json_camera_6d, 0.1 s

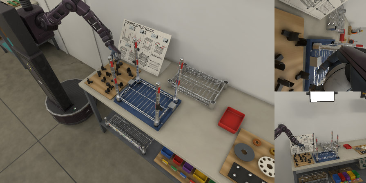R -154 -204 1227, -17 97 19, 98 19 -9, 13, tips 13 22 104, 13 58 105, 5 37 62, -9 34 55, -18 33 50. Base. Camera 934, -6 -64 -76
{"arm": {"position": [-0.154, -0.204, 1.227], "rotation": [0.126, -0.167, 0.978, 0.977, 0.193, -0.093], "gripper": 0.013, "thumb": [0.013, 0.022, 0.104], "index": [0.013, 0.058, 0.105], "middle": [0.005, 0.037, 0.062], "ring": [-0.009, 0.034, 0.055], "little": [-0.018, 0.033, 0.050]}, "base": [0.000, 0.000, 0.000]}

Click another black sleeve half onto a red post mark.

{"arm": {"position": [-0.187, -0.187, 1.256], "rotation": [0.269, -0.107, 0.957, 0.930, 0.286, -0.230], "gripper": 0.014, "thumb": [0.013, 0.021, 0.104], "index": [0.012, 0.056, 0.105], "middle": [0.005, 0.037, 0.062], "ring": [-0.009, 0.034, 0.055], "little": [-0.018, 0.033, 0.049]}, "base": [0.000, 0.000, 0.000]}
